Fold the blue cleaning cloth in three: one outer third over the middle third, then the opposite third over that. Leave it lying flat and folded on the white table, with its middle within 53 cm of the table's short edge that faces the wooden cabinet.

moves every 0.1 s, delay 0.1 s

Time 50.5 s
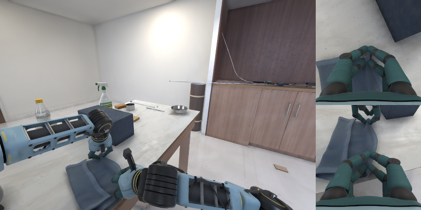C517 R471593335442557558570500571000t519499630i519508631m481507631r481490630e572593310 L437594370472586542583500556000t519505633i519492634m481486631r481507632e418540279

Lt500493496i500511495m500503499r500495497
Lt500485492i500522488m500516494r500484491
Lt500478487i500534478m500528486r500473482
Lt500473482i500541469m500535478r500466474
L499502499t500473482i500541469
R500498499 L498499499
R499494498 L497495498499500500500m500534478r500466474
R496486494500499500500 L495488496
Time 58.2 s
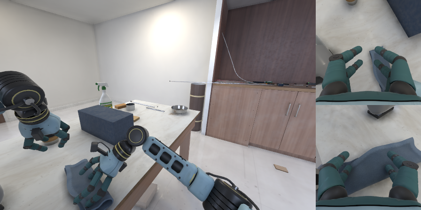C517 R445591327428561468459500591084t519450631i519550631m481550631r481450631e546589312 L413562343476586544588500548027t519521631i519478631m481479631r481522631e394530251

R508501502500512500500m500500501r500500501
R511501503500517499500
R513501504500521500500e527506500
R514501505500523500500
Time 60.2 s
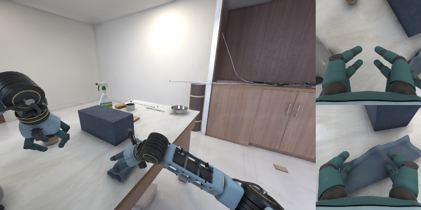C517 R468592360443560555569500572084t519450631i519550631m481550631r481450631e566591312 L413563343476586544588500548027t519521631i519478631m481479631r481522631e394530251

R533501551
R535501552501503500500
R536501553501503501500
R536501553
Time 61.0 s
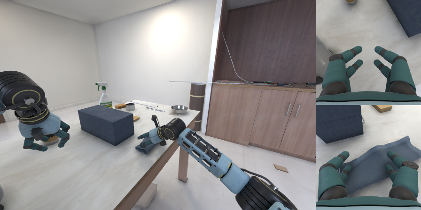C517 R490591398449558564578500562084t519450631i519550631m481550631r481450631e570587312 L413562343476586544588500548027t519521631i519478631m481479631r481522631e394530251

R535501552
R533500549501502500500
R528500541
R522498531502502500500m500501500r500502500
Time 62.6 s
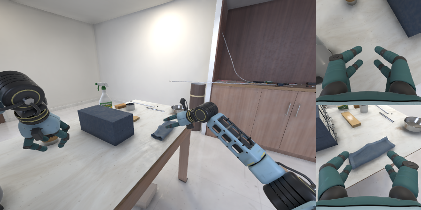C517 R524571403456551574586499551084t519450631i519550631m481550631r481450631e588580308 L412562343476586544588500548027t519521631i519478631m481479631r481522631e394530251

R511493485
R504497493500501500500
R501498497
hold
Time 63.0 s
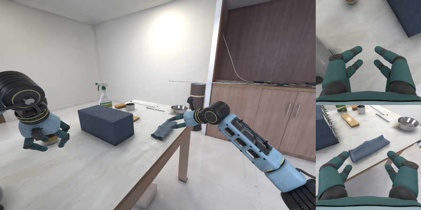C517 R529568396458550576587499548084t519450631i519550631m481550631r481450631e594580305 L412562343476586544588500548027t519521631i519478631m481479631r481522631e394530251

hold
hold
hold
hold
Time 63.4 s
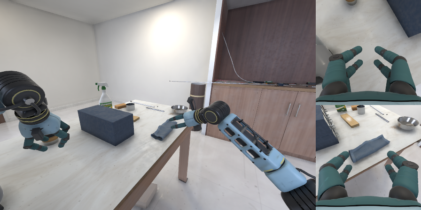C517 R529568396459550576588500548084t519450631i519550631m481550631r481450631e594580305 L413562343476586544588500548027t519521631i519478631m481479631r481522631e394530251

hold
hold
hold
hold
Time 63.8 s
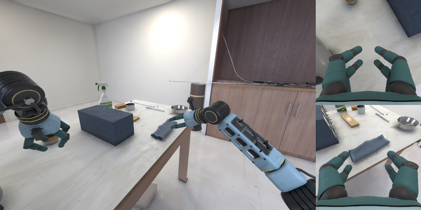C517 R529568396459550576588500548084t519450631i519550631m481550631r481450631e594580305 L413562343476586544588500548027t519521631i519478631m481479631r481522631e394530251

done
